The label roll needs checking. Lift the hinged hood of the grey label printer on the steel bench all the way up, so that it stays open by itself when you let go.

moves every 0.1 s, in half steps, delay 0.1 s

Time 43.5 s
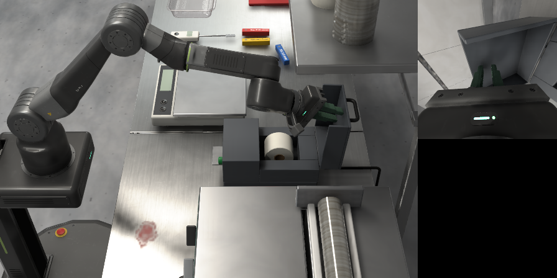C544 R575774549586547518452588502018e441710563

R513506501501500498500
R508504500501500498500
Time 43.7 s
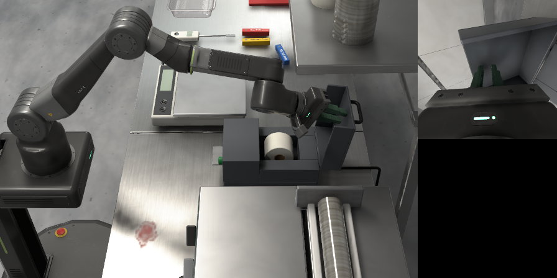C544 R577775549587546518453588502017e442712562

R504504501
R504504501
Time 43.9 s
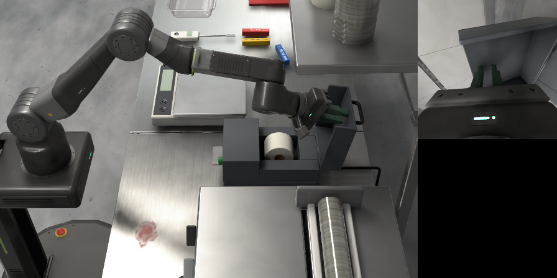C544 R577775549587545518454589502018e443712562

hold
hold
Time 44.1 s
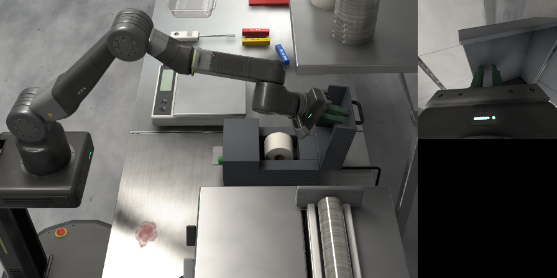C544 R577775549587545518454589502018e443712562

R478494502499500504500
R449484504500500506540
R418468505500500508540
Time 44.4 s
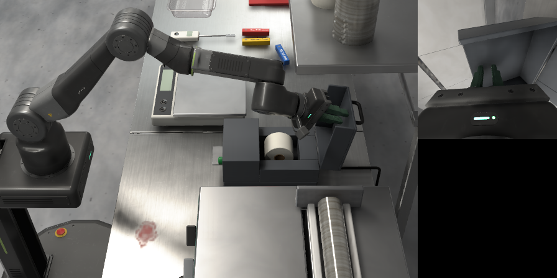C544 R575775550586547518452588502018e439708563

R399458504501502510540
R393458505499502511540
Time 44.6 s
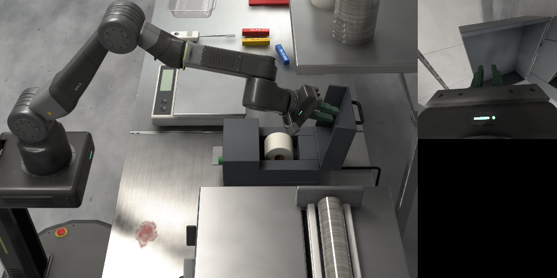C544 R565771550585549518450586502018e431700564

R396462507499500511540
R412468506501500510540
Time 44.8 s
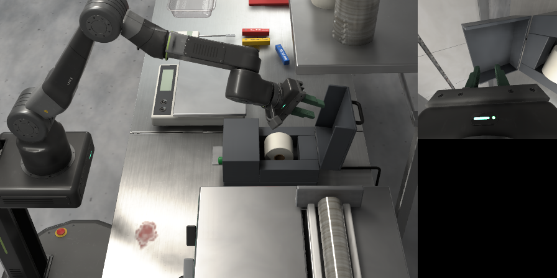C544 R554767550584552517447585502055e422693565

R434476502500500508540
R463488502500500506527
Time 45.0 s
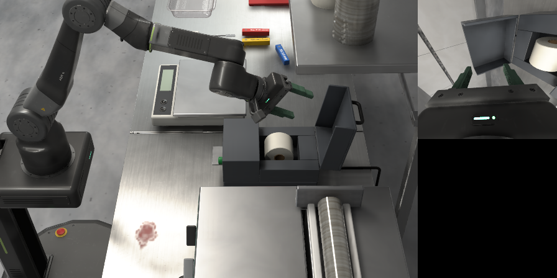C544 R545764551582555517444583503094e415690566

hold
hold
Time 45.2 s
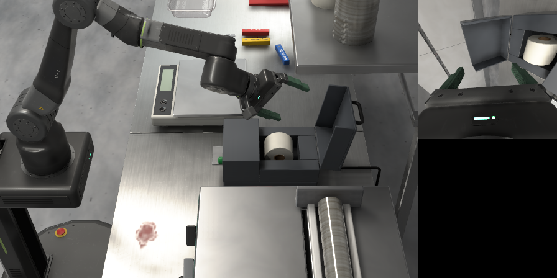C544 R543763551581556517443582502110e414689566

R498498501
hold
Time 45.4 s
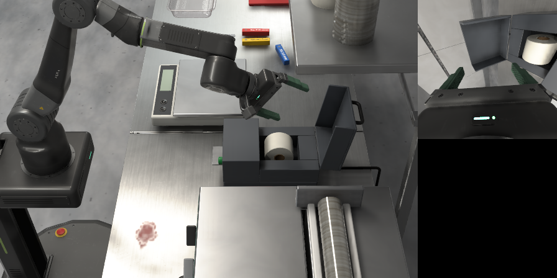C544 R543763551581557517442582502110e414689566

hold
hold
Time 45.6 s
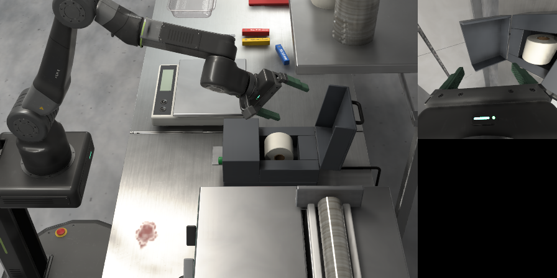C544 R543763551581557517442582502110e414689566

R498496501
hold
hold
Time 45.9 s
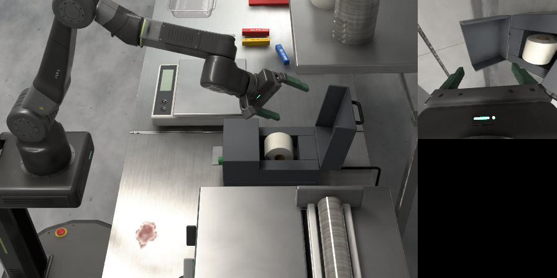C544 R543762551581557517442582502110e414689566

hold
hold
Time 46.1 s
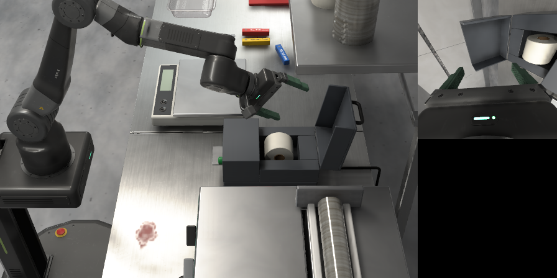C544 R543762551581557517442582502110e414689566

hold
hold
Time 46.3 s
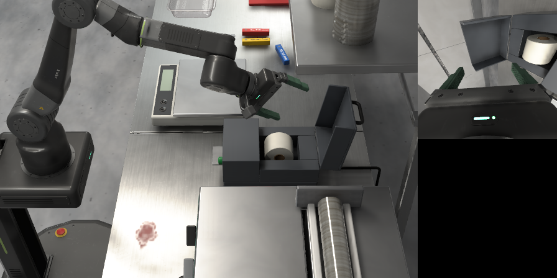C544 R543762551581557517442582502110e414689566

hold
hold
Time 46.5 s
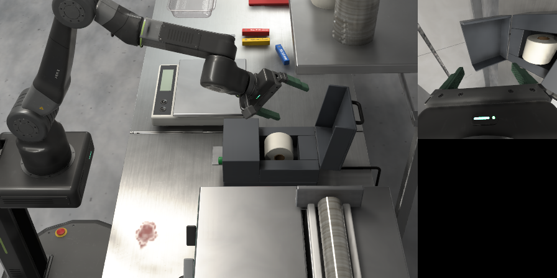C544 R543762551581557517442582502110e414689566

hold
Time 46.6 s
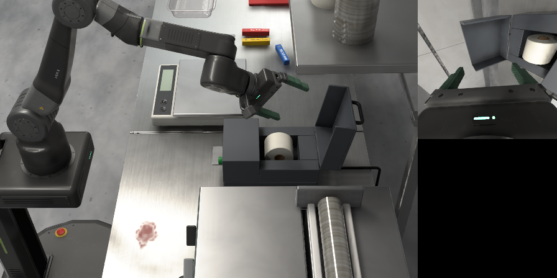C544 R543762551581557517442582502110e414689566

hold
hold
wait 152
done
